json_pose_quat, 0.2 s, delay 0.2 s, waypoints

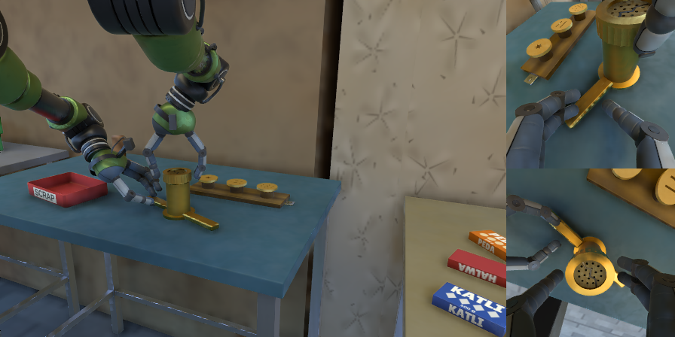R 383 163 102, 1 0 -100, 83 -56 1, 72, tips 0 -46 145, 12 44 147, -12 44 147. L 357 246 30, 64 -39 -66, -66 -72 -22, 30, tips 0 24 145, 12 -22 146, -12 -23 146. Base. Camera -1 -509 328, 65 71 -28, 74 -67 1
{"right": {"position": [0.383, 0.163, 0.102], "rotation": [0.005, 0.884, 0.468, 0.004], "gripper": 0.072, "thumb": [0.000, -0.046, 0.145], "index": [0.012, 0.044, 0.147], "middle": [-0.012, 0.044, 0.147]}, "left": {"position": [0.357, 0.246, 0.030], "rotation": [0.052, 0.832, -0.373, 0.408], "gripper": 0.030, "thumb": [0.000, 0.024, 0.145], "index": [0.012, -0.022, 0.146], "middle": [-0.012, -0.023, 0.146]}, "base": [0.000, 0.000, 0.000]}

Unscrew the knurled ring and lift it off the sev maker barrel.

{"right": {"position": [0.384, 0.164, 0.102], "rotation": [0.000, 0.999, -0.052, -0.002], "gripper": 0.073, "thumb": [0.000, -0.045, 0.145]}, "left": {"position": [0.357, 0.247, 0.023], "rotation": [0.063, 0.836, -0.366, 0.403], "gripper": 0.033, "thumb": [0.000, 0.025, 0.146], "index": [0.012, -0.023, 0.146], "middle": [-0.012, -0.029, 0.149]}}
